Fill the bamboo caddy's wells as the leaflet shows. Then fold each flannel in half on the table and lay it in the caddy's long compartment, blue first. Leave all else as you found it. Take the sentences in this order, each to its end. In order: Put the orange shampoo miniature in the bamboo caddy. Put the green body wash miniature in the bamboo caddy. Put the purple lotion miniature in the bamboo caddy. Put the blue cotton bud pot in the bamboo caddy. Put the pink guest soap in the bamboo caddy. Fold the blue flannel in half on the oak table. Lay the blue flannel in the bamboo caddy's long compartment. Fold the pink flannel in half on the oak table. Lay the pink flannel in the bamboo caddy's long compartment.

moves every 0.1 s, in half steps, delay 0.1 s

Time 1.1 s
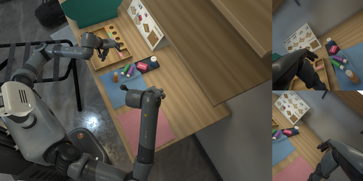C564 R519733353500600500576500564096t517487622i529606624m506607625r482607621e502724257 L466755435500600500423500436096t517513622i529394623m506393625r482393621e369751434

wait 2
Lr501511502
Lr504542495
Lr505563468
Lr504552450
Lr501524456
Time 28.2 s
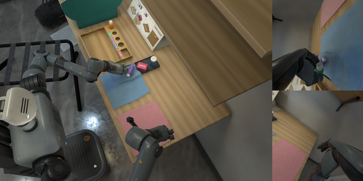C564 R526733309500600500593500537096t517487622i529606623m506607625r482607621e480724222 L478779425519584551404506526024t517473623i525431625m506433624r486458557e362759431

L487470537466488499500m500504499
L487472537466488501500t501489497i499507498m500505498
L487472537464488501500
L485476537464488499500t501489497
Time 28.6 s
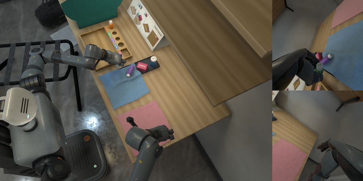C564 R526733309500600500593500537096t517487622i529606623m506607625r482607621e480724222 L476773432515594529402512515023t517472623i525432625m506433624r486457557e360758431

L485482539464488499500
L484488541464488501500
L484492543466488501500t501490498m500504499
L484494543466488501500t501488498
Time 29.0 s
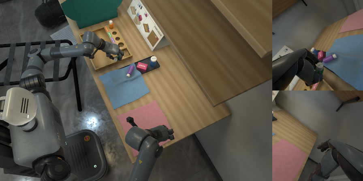C564 R526733309500600500593500537096t517487622i529606623m506607625r482607621e480724222 L472770440514599504401514502023t517472623i525432625m506434624r486457557e359759430

L484496543466488499500t501489498
L482496543466488499500t501490498i500505499m500503499
L482498543464488501500t502491498
L482498541466490501500t502490497i499506499m500504499
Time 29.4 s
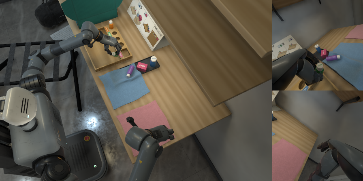C564 R526733309500600500593500537096t517487622i529606623m506607625r482607621e480724222 L469769448515597479401513489023t517473624i525432625m506433624r486457557e360761430

L482500543466488501500t502489497
L484498543464488499500t501492498i500505499m500503499
L484498541464488499500
L482500541466488501500
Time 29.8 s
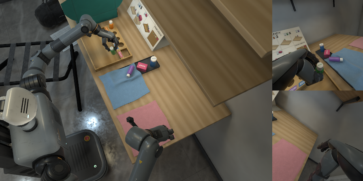C564 R526733309500600500593500537096t517487622i529606623m506607625r482607621e480724222 L465768457518587455403509477024t517472623i525431625m506433624r486457557e363762430

L482502541466490501500
L485516537468490501500
L487530531474490500500
L492542517484494501500
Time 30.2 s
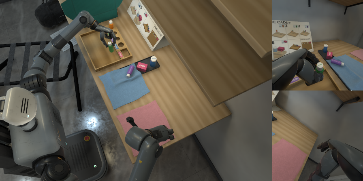C564 R526733309500600500593500537096t517487622i529606623m506607625r482607621e480724222 L462770465522574436405501468024t517472623i525431625m506433624r486457557e366763430

L495544506
L498528500
hold
hold
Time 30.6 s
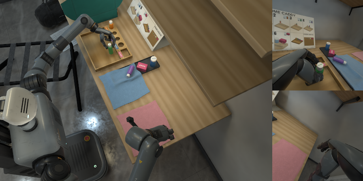C564 R526733309500600500593500537096t517487622i529606623m506607625r482607621e480724222 L461777467523571433406500466024t517472623i525431625m506433624r486457557e366765429

L500500500
hold
L502504500506500503500
L502508498510500505500
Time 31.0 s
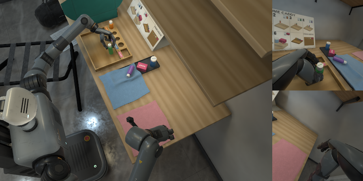C564 R526733309500600500593500537096t517487622i529606623m506607625r482607621e480724222 L461777467523571434406500466024t517472623i525431625m506433624r486457557e366765429

L500512498511500507500
L500512500511500507500
L500514498508500505500
L500516498
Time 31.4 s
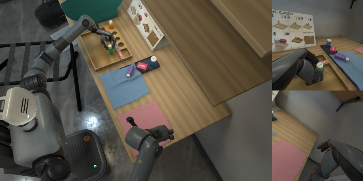C564 R526733309500600500593500537096t517487622i529606623m506607625r482607621e480724222 L461780467519578440406498466024t517472623i525431625m506433624r486457557e365765429

L500510500
hold
L500506500500500502500t500490497i499507498
Lt500489497m500504499
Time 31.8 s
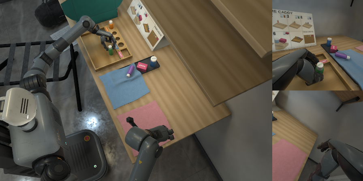C564 R526733308500600500593500537096t517487622i529606623m506607625r482607621e480724222 L461781467520578440406498466023t518472623i525431625m506434624r486457557e365765429

Lt500491498i500506499m500503499
L500504500t500497500i500502500m500501500
L500502500t500501500i500499500m500499500
Lt500501500i500498500m500498500
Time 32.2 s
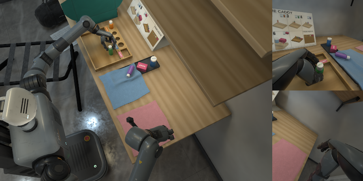C564 R526733308500600500593500537096t517487622i529606623m506607625r482607621e480724222 L461781467519578440406497466024t518473624i526431625m506433624r486457557e365765429

Lt500502500i500498500m500498500
L500500500t500502500i500498500m500497500
Lt500506500i500495500m500494500r500501501
L500496500508500503500t500510500i501492500m500491500r500501505
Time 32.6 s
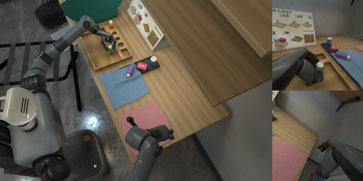C564 R526733309500600500593500537096t517487622i529606623m506607625r482607621e480724222 L461781467519578440406497466029t517475623i526428625m506430624r486457557e365765429

L500496498516500505500r500501505
L500494496524500506500i500497500r500501505
L499494494531500509500t499502500m500498500r500501505
L501494494535500511500r500501504
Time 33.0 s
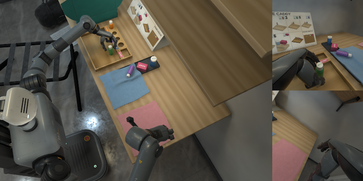C564 R526733309500600500593500537096t517487622i529606623m506607625r482607621e480724222 L461781466516586452406498466046t517484623i526421625m506422624r487459563e362763429

L501494494535502511500r500500503
L501494494533502511500
L501496494535500511500r500500501
L501494494533500511500
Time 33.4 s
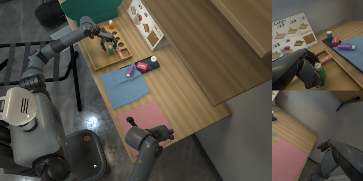C564 R526733309500600500593500537096t517487622i529606623m506607625r482607621e480724222 L461780466507597476406499466047t517485624i526422625m506421624r487459566e358759430

L501496494531500511500
L502496496525500508500
L502498496520500506500
L500500498
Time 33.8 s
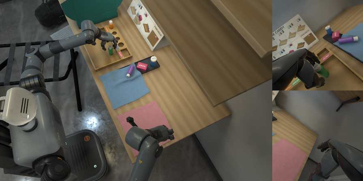C564 R526733309500600500593500537096t517487622i529606623m506607625r482607621e480724222 L461779465501600497406500466047t517485624i526422625m506421624r487460567e356756431

hold
L498500500500500500500
hold
Lt500497500i500503500m500502500
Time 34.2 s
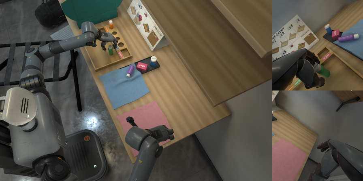C564 R526733309500600500593500537096t517487622i529606623m506607625r482607621e480724222 L461780465500600500406500466047t517485624i526422625m506421624r487460567e356756431

L503500494t500491500i499509500m500508500
L503500490t500488500i499512500m500512500
Lt500492500i500505500m500508500
Lt501496499i500503499m500501499r500500499
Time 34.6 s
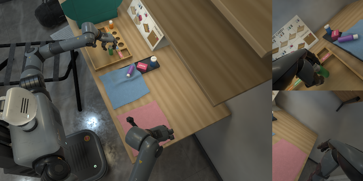C564 R526733309500600500593500537096t517487622i529606623m506607625r482607621e480724222 L461780464500600500406500466028t517476624i525431625m506431624r487460567e356756431

Lt501493498i500505499m500502499r500500497
Lt501493498
Lt500497499i500503499m500501500r500500497
L500498498t500497500i500504499m500501500r500500497
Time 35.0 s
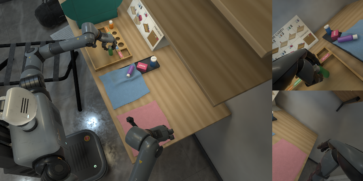C564 R526733309500600500593500537096t517487622i529606623m506607625r482607621e480724222 L461780464500600500406500466024t517473623i525432625m506432624r487460564e356756431

Lt500496500r500500497
Lr500500497
Lt501494499i500505499m500502500r500500497
hold
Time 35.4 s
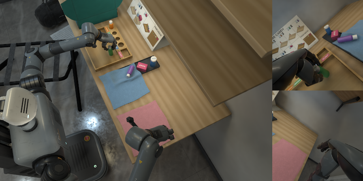C564 R526733309500600500593500537096t517487622i529606623m506607625r482607621e480724222 L461780464500600500406500466024t516473623i525432625m506433624r487460560e356756431

L500496500r500499498
L500480502t501494499
L499462508
L503456532r500499499
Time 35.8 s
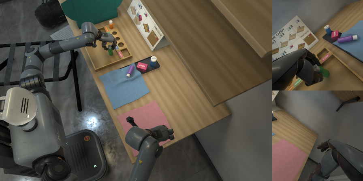C564 R526733309500600500593500537096t517487622i529606623m506607625r482607621e480724222 L461777464500600500406500466024t516473623i525432624m506433624r487459558e356755432

L509462561
L511476583
L512490593500502500500t502493498i500506499m500503499
L512494593t502491498
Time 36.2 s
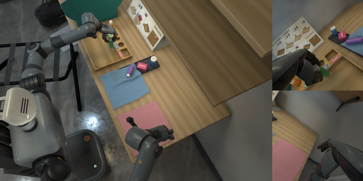C564 R526733309500600500593500537096t517487622i529606623m506607625r482607621e480724222 L463770479499600499406499466024t516473623i525432624m506433624r487458557e365750436

L512496591r500499499
L510498589t501491498i499507499m500503499
L511502581t501490498
L509512559
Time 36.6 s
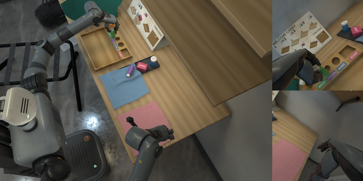C564 R526733309500600500593500537096t517487622i529606623m506607625r482607621e480724222 L465769499500600499406499466023t517473623i525433625m506434624r486457556e378745439

L507516539
L502512520502500500500
hold
Lt501492498i500506498
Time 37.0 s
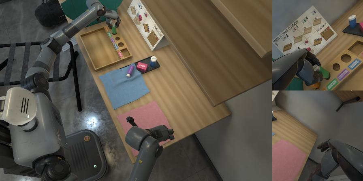C564 R526733309500600500593500537096t517487622i529606623m506607625r482607621e480724222 L466771507500600500406500466023t516472623i525433625m506434624r486457556e383744439

Lt501494499m500502500
Lr500500501
L498506502i500505499m500502499
L496512504
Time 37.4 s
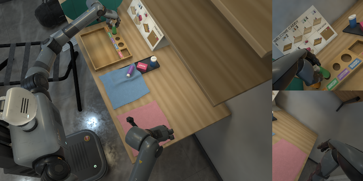C564 R526733309500600500593500537096t517487622i529606623m506607625r482607621e480724222 L466771507500600500406500466023t516473624i525433625m506434624r486457557e382745439

L500514504
L504516504
L502526502
L500534498
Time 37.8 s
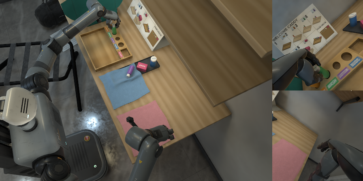C564 R526733309500600500593500537096t517487622i529606623m506607625r482607621e480724222 L466775508500600500406500466023t516473624i525433625m506434624r486457557e383746439

L498524498
hold
hold
hold
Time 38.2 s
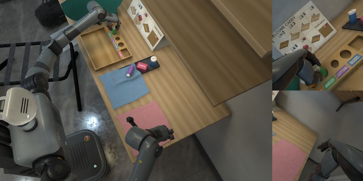C564 R526733308500600500593500537096t517487622i529606623m506607625r482607621e480724222 L466779508500600500406500466023t516473624i525433625m506434624r486457557e382747438

L500500502t501495499i500504499
Lt500498500i500501500m500501500
L500498500t500501500i500499500m500499500
Lt500501500i500499500m500498500
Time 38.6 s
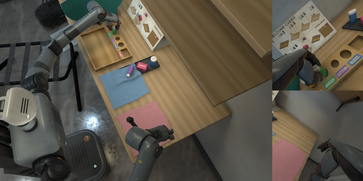C564 R526733309500600500593500537096t517487622i529606623m506607625r482607621e480724222 L466779508500600500406500466024t516474624i525432625m506434624r486457557e383747438

L500500500t500502500i500498500m500498500
L500496500t500502500i500497500m500497500
L500476500t500506500i501494500m500494500r500501501
L501454494500502500500t500508500i501492500m500492501r500501505
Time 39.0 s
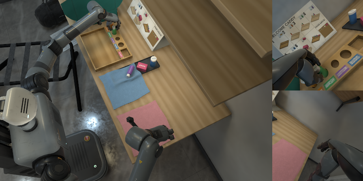C564 R526733309500600500593500537096t517487622i529606623m506607625r482607621e480724222 L466778508500600500406500466030t516476624i526429625m506431624r486457557e383747439

L509444471508506499500i501494500r500502507
L515448443516512499500i500497500r500502507
L521474418522518500500e446504497
L527496404524522498500r500501503
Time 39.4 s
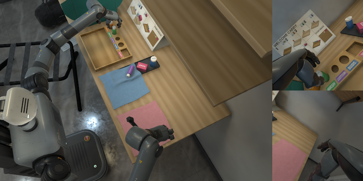C564 R526733309500600500593500537096t517487622i529606623m506607625r482607621e480724222 L468767499500600509404503473044t516483624i526423625m506424625r487459565e375746439

L529510398524522498500t501500500
L529512398526522498500r500500501
L529512396526524500500
L531512394526524500500
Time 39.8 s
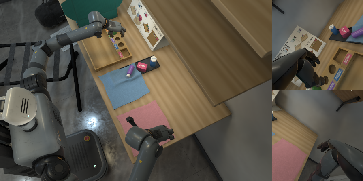C564 R526733309500600500593500537096t517487622i529606623m506607625r482607621e480724222 L476770474504595530400507493044t517483624i526423625m506423625r487460567e367749436

L531512396526522500500
L529514396526522498500
L529514394526524498500
L529514396526524500500
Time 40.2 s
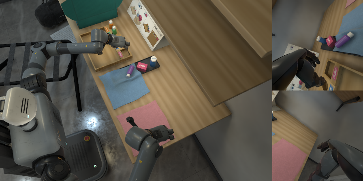C564 R526733309500600500593500537096t517487622i529606623m506607625r482607621e480724222 L482773452512587547401507512044t517483624i526423625m506423625r487460567e366753435

L531514396526524500500
L531514396526524500500
L529518398524522498500
L526524408522520498500
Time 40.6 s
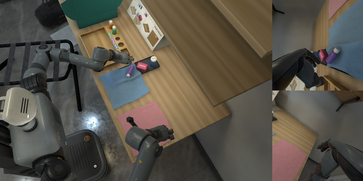C564 R526733309500600500593500537096t517487622i529606623m506607625r482607621e480724222 L488775432520578560404503528044t517483624i526423625m506423625r487460567e373757434

L518530431518516500500
L510534459510510501500
L504524482504504500500
L500508496
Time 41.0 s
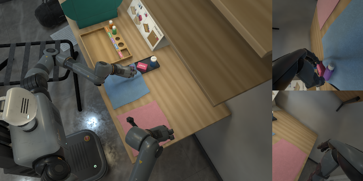C564 R526733308500600500593500537096t517487622i529606623m506607625r482607621e480724222 L492781420526571566407500537044t517483624i526423625m506423625r487460567e377762432

hold
hold
L498514504
L493530507
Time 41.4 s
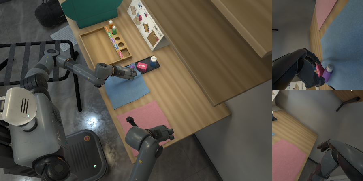C564 R526733309500600500593500537096t517487622i529606623m506607625r482607621e480724222 L492782420527571566407500538044t517483624i526423625m506423625r487460567e377762432

L495536510
L497534510500498500500
L501530510
L501524508
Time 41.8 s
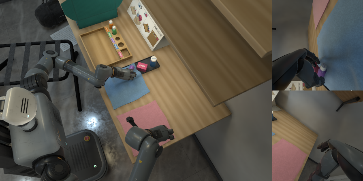C564 R526733309500600500593500537096t517487622i529606623m506607625r482607621e480724222 L491789422526571566407500537044t517483624i526423625m506423625r487460567e375764431

L502514504
hold
Li500499500
hold
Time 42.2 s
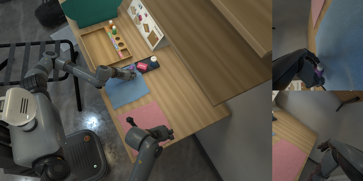C564 R526733308500600500593500537096t517487622i529606623m506607625r482607621e480724222 L492791422526570566407501537043t517483624i526424625m506423625r487460567e374765430

hold
L500504502t500497500i500503500m500503500
L500500502t500491500i499508500m500509500
L500500502t500488500i499512500m500512500
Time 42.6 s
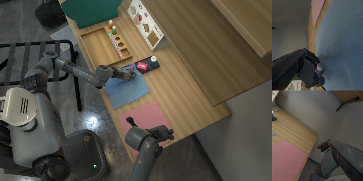C564 R526733308500600500593500537096t517487622i529606623m506607625r482607621e480724222 L492791422526571566407501537040t517482624i526425625m506425625r487460567e374765430

Lt500497499i500502499m500502499
Lt500493498i500504499m500503498r500500498
Lt501488497i500506498m500505498r500500497
Lt501487498
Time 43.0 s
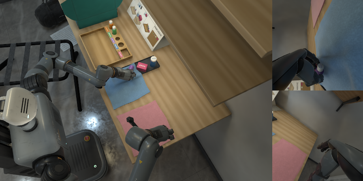C564 R526733309500600500593500537096t517487622i529606623m506607625r482607621e480724222 L492791423526571566407500537025t517473623i525432624m506432624r487460566e374765431

Lt501492499r500500497
Li500505499r500500497
Lt501492498r500500497
Lr500500497
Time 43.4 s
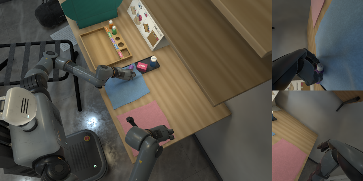C564 R526733309500600500593500537096t517487622i529606623m506607625r482607621e480724222 L492791423526571566407500537022t517472623i525433624m506434624r487460562e374765431

hold
L500496500t501491498r500499497
L498476502498500500500
L497454506496500500500t501490498i500506499m500505499
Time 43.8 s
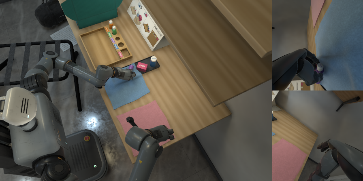C564 R526733309500600500593500537096t517487622i529606623m506607625r482607621e480724222 L491790423526571566407500537021t517471623i525433624m506434624r487459558e374764431

L491448515484494501500r500499499
L484454527472490502500
L481462532466488501500
L481468532464488499500
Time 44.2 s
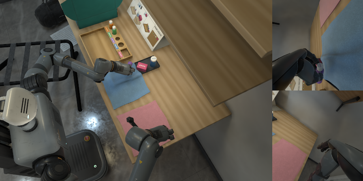C564 R526733308500600500593500537096t517487622i529606623m506607625r482607621e480724222 L489780426522580556405504532021t517471623i525433624m506434624r487458557e372758434

L479468534464488499500
L479470534466486501500
L479472534466486501500
L479474534464488501500
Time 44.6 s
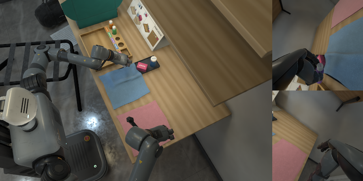C564 R526733309500600500593500537096t517487622i529606623m506607625r482607621e480724222 L485774433518592534403511520021t517471623i525433624m506434624r487458557e367754435

L477478536464488501500
L477480536466488501500
L475486538466488501500
L474492540464486501500
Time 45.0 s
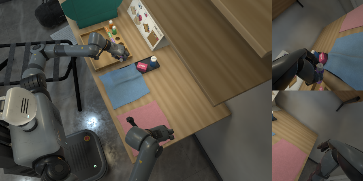C564 R526733309500600500593500537096t517487622i529606623m506607625r482607621e480724222 L480770440516598510401515508021t517471623i525433624m506434624r487458557e363754434

L474496540464486501500
L474496540466488501500
L472498540466488501500
L472498540464488501500
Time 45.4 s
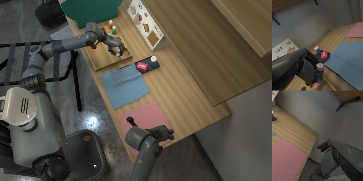C564 R526733309500600500593500537096t517487622i529606623m506607625r482607621e480724222 L474768448515598485401514494021t517471623i525433624m506434624r487458557e361757432

L472498540464488501500
L472498540466488501500
L473500538466488501500
L475500538464488501500
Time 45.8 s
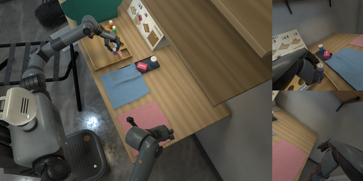C564 R526733309500600500593500537096t517487622i529606623m506607625r482607621e480724222 L468768456518590461402511481021t517471623i525433624m506434624r487458557e361759431

L474498540464488501500
L473502538466488501500
L475516534470490501500
L479530528474492502500
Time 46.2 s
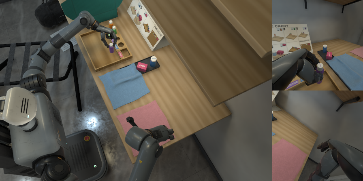C564 R526733309500600500593500537096t517487622i529606623m506607625r482607621e480724222 L462768463522577440405504470021t517471623i525433624m506434624r487458557e363760431

L486542517484494503500
L495544506
L500530500
hold
